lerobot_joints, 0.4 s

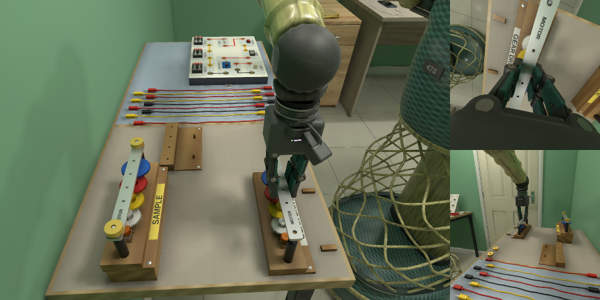R joints 109 5 73 95 -72 -74 1, 647 226 105, 0 0 -100, 99 -12 0, 21. Torso joints 550. Camera 817 577 499, -14 -75 -65, -98 18 1
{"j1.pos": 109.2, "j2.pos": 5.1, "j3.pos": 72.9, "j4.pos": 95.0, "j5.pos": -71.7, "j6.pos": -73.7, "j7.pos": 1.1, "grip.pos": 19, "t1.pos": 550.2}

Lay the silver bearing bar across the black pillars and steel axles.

{"j1.pos": 108.1, "j2.pos": 4.9, "j3.pos": 72.5, "j4.pos": 94.8, "j5.pos": -72.7, "j6.pos": -73.1, "j7.pos": 1.3, "grip.pos": 0, "t1.pos": 549.7}
